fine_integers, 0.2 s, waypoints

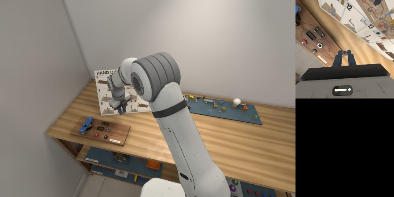R 467 435 108, 0 -1 -100, 86 -51 1, 18. Base. Camera 3 169 730, 69 16 -71, 23 -97 0
46679,43451,10822,27236,15505,-38,1758,0,0,0

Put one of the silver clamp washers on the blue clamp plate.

44101,53666,10584,26976,16038,23,1125,72,0,0
